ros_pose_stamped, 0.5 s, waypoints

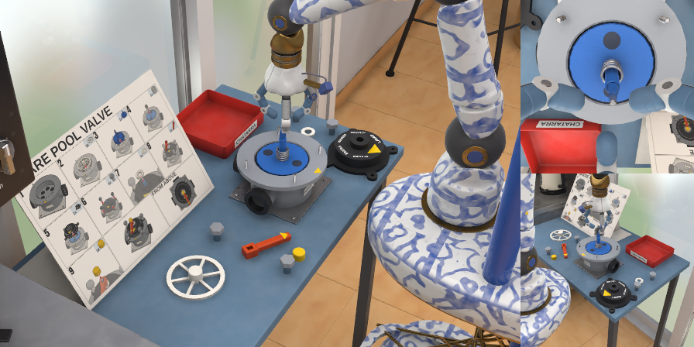R 441 49 184, 0 0 -100, 52 86 -1, 39, tips 0 -28 133, 24 13 132, -24 13 132. Base. Camera -188 1262 1195, 38 -66 -64, -87 -49 0
pose: {position: {x: 0.4413, y: 0.0493, z: 0.1844}, orientation: {x: -0.269, y: -0.963, z: 0.003, w: 0.001}}
gripper: {position: 0.0389}
thumb: {thumb_x: 0.0000, thumb_y: -0.0278, thumb_z: 0.1327}
index: {index_x: 0.0237, index_y: 0.0134, index_z: 0.1322}
middle: {middle_x: -0.0238, middle_y: 0.0133, middle_z: 0.1321}
base: {forward: 0.0000, left: 0.0000, turn_left: 0.000}

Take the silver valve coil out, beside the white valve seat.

pose: {position: {x: 0.4449, y: 0.0558, z: 0.0991}, orientation: {x: -0.268, y: -0.963, z: -0.001, w: 0.000}}
gripper: {position: 0.0393}
thumb: {thumb_x: 0.0000, thumb_y: -0.0277, thumb_z: 0.1328}
index: {index_x: 0.0238, index_y: 0.0134, index_z: 0.1321}
middle: {middle_x: -0.0239, middle_y: 0.0133, middle_z: 0.1320}
base: {forward: 0.0000, left: -0.0001, turn_left: 0.000}
